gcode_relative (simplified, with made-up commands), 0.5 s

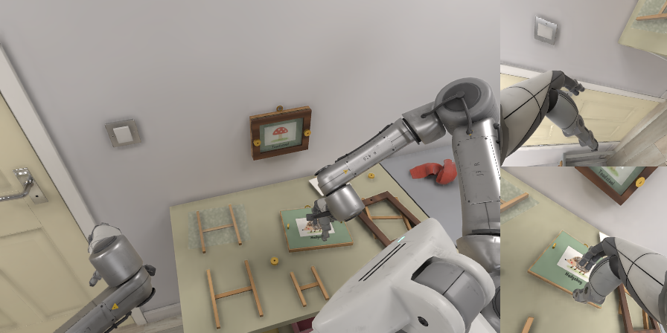R 537 -157 74, -6 2 -100, 98 -20 -7, 52, tips 13 17 134, 26 85 136, 7 85 135, -11 43 71. L 531 467 197, 17 56 -81, -98 10 -14, 104, tips 9 10 133, 26 -112 135, 7 -113 135, -12 -44 80. Base. Camera -47 205 898, 74 -18 -65, -27 -96 -4

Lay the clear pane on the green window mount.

T1 G91 G1 X7.8 Y10.1 Z2.4 A-0.1 B0.0 C-1.0 S39.7
T1 M100 (thumb) 1.2 6.8 0.0
T1 M100 (index) 0.0 -8.3 0.0
T1 M100 (middle) 0.0 -7.3 0.0
T2 G91 G1 X8.4 Y-10.1 Z-3.3 A-0.6 B-0.2 C1.0 S91.0
T2 M100 (thumb) 1.1 -9.4 0.1
T2 M100 (index) -0.1 8.1 0.1
T2 M100 (middle) 0.0 8.0 -0.1
T2 M100 (ring) -0.2 -0.3 -4.0
